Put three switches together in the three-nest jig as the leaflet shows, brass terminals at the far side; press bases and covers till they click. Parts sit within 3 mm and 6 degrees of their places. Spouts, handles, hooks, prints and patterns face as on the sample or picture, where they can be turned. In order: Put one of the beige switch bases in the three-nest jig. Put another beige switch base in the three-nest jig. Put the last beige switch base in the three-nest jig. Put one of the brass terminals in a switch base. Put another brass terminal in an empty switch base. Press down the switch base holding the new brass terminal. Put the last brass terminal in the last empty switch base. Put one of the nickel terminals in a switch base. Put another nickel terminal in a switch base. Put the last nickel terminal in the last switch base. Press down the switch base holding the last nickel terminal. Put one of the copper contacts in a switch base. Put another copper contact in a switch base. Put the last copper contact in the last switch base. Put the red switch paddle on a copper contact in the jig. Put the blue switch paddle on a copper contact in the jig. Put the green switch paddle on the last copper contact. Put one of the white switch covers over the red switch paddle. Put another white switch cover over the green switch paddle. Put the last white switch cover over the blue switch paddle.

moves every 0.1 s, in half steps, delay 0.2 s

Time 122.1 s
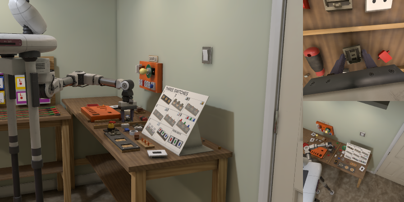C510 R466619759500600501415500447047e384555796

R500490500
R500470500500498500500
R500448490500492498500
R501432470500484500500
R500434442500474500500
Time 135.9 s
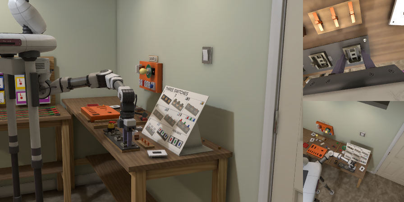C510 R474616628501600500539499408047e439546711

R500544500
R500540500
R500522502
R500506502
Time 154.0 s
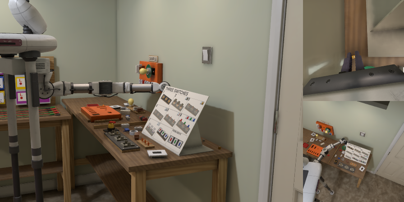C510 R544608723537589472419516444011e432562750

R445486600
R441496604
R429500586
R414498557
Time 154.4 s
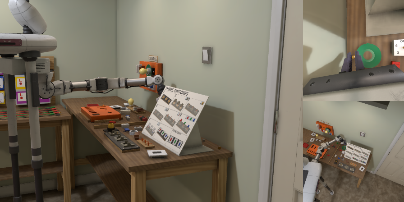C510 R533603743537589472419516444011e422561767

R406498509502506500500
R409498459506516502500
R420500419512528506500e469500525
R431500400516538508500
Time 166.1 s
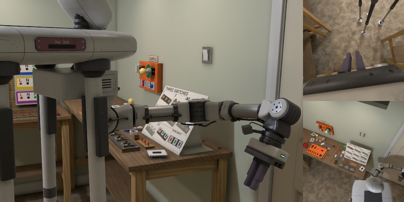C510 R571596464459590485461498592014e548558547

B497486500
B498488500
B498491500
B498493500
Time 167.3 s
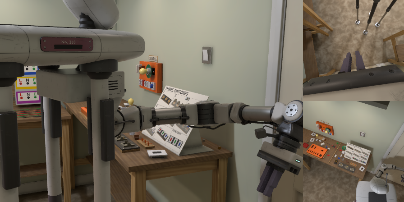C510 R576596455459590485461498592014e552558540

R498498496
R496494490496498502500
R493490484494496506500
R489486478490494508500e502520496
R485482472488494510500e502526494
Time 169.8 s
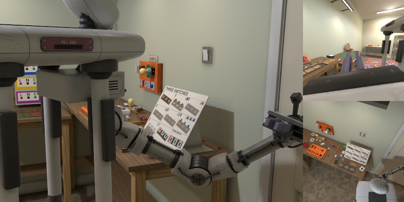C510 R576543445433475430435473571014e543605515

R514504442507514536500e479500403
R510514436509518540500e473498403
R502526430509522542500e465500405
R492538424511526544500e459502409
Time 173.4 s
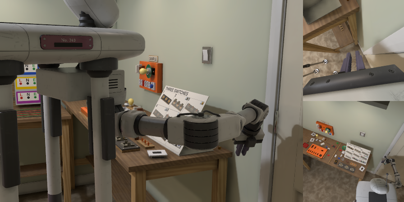C510 R593604562499588547598491519014e535556467

R510500486494496490500
R504498494
hold
R500500500
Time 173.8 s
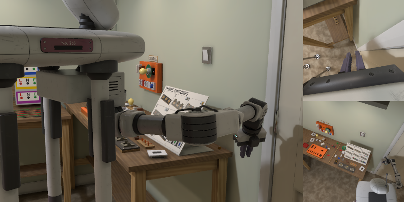C510 R595604559503590544597486522014e534553466

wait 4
R500500502
hold
hold
hold
R495500518500500498505
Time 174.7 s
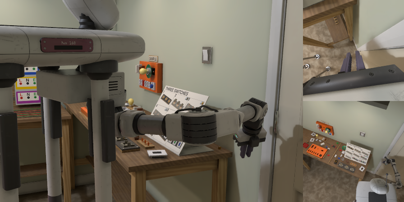C510 R595604559503590544597486522014e534553466

R491500540502502498500
R486500570506502498500
R483502590508502498500
R481502605508502496500
R479502611508504496500
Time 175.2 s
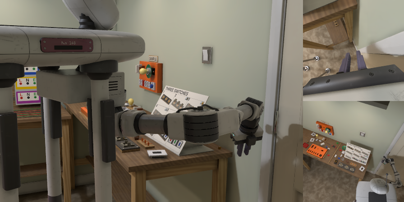C510 R593604569504588547597485520019e537553471

R478500613508504496500
R476502613508504498500
R478500613508504498500
R479502611508504496500
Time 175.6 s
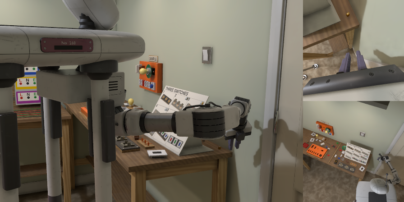C510 R589604592507586551597482517019e545552484

R481500603508504496500
R481500591508504496500
R486500570506502498500
R491500546504500498500
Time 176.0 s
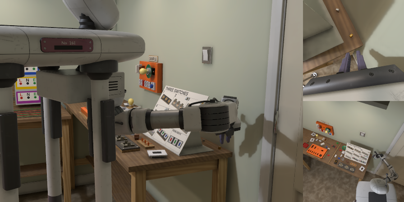C510 R585605617510582556597479513019e550552498

R497500522
hold
hold
hold
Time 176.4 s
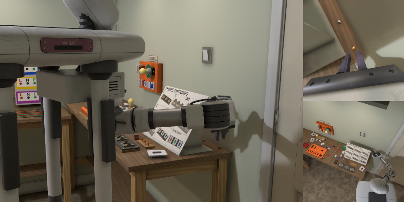C510 R584605623511581558597478513019e551552503

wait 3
R498506502496494496500
R496512502492484490500
R492522504487472484500
R492528506481464477500
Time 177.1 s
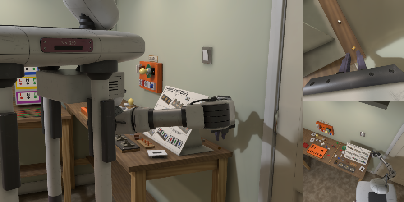C510 R584605623511582557596476516019e552552504

R494530510475458475500
R500530512473458475500
R505528516475462479500
R509522518477470483500
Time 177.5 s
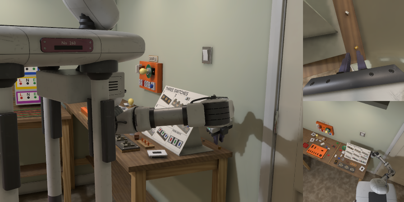C510 R582611624511588547583467544019e553551512

R512516514482478489500
R510510512486486494500
hold
R502500504498498498500
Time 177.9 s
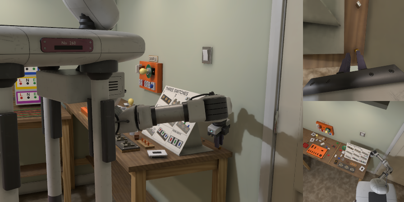C510 R585615628512593534569467565019e553550522

hold
hold
hold
R500502502
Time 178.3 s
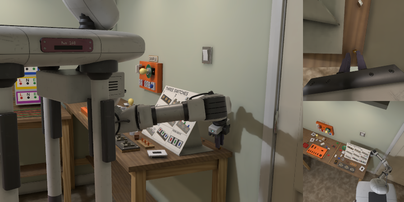C510 R585615628512593534568467566019e553550523

R500504504
R500504508
R500504510
R500506510
R498506510
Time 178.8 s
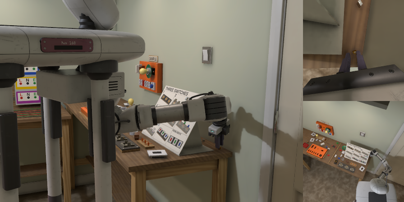C510 R585616629512593534568467566019e553550524

R498506508
R498508508
R500508504
hold
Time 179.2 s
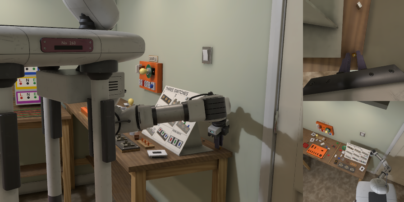C510 R585617631512593534568467566019e553551526

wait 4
R500500500500500500490
hold
hold
hold
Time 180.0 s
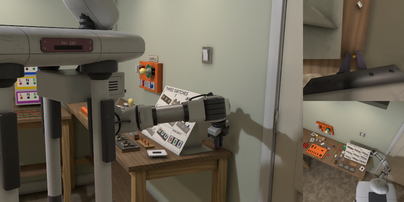C510 R585618632512593534568467566019e553552526

R500500500
hold
hold
R500502502500500500497
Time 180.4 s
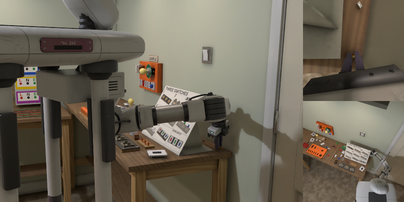C510 R585618632512593534568467566011e553551526

R500500498
R502494494
R502490488
R502488486
R500490486
R502492486
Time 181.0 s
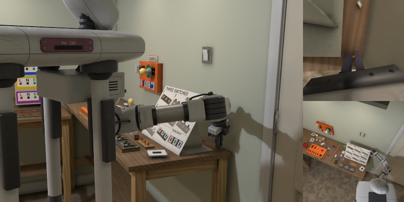C510 R585616630512593534568467566011e553551524

R502494488
hold
hold
hold
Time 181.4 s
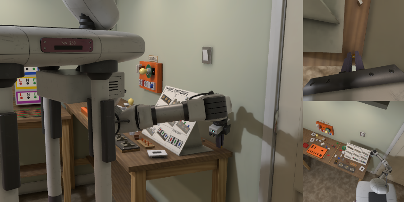C510 R585615627512593534568467566011e553550522

R492496490504496506500
R487492476510492514500
R479488459515486524500
R474482449519480531500
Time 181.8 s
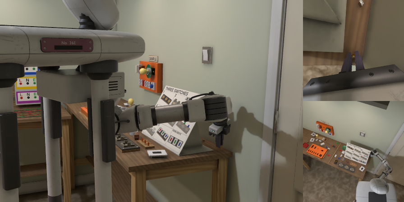C510 R583614624505592538567469567011e553551518

R464472445521476533500
R452466442519472529500
R432462444513470520500
R416460445508468514500
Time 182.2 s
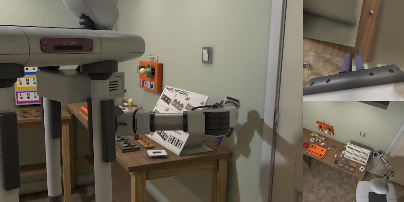C510 R577609614482586548562472573011e552560503

R404462447502468506500
R398468447498468500500
R399476453494470496500
R405482461490472494500
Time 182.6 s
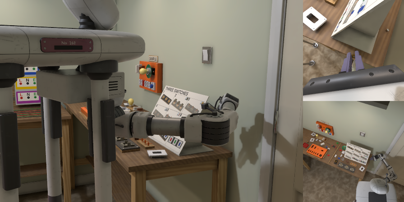C510 R558602604468583545546473584011e549561492

R409490477490472492500
R406494493490472490500e503464516
R402498511488470488500
R395502525488468486500
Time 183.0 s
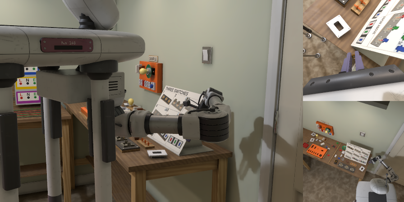C510 R536599599466589531525477594011e548555490

R393506537488468486500
R397506545488470488500
R398508549490470488500
R400508551490470486500
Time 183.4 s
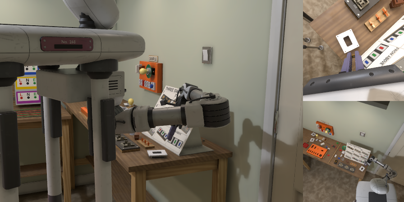C510 R517600606469593518504483598011e552548507

R402508553490470486500
R404508555490470486500
R404510557490470486500
R404510555490472486500
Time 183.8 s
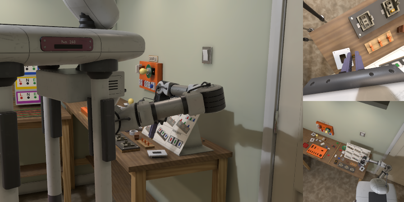C510 R497602617476597505482491598011e551542534

R410506551492474488500e452478625
R425506546492476490500
R453514529496484494500
R480524511
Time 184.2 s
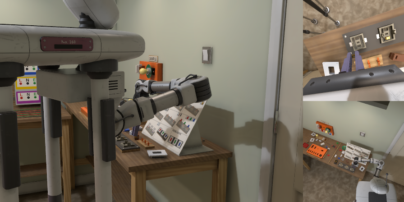C510 R478604629486599493461500592011e543538560

R498520502
hold
hold
hold
